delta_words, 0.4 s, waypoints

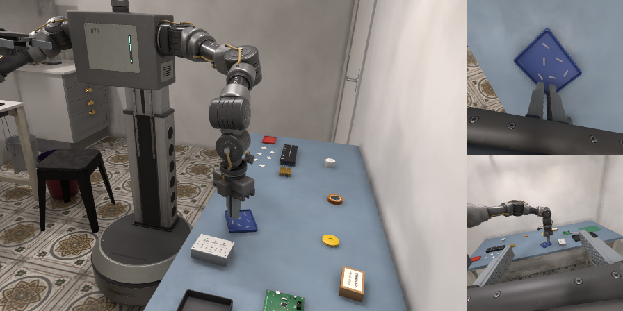R -591 110 993, 92 7 -39, -38 -11 -92, 110. L 19 504 746, 4 100 3, 71 0 -71, 7. Camera 549, 2 40 91, 100 -4 0

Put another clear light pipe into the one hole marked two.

R right 0 L right 12 down 14 away 20 tipnear 2 ccw 14 tipleft 2 open 1
